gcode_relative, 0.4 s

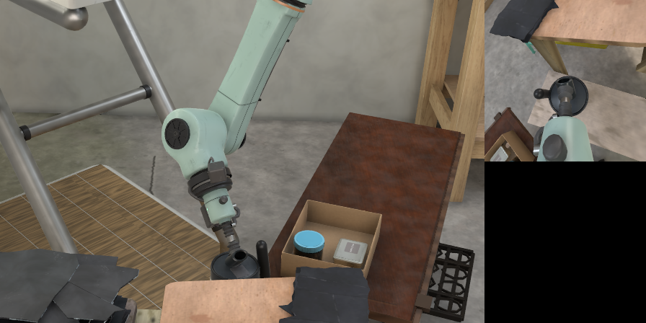R 805 -252 234, 73 -20 -66, -27 -96 0, 0. Camera 1446 -870 909, -62 60 -50, 69 72 2

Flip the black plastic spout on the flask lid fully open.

G91 G1 X-3.2 Y1.1 Z-0.3 A-4.8 B-15.9 C1.0 S0.0
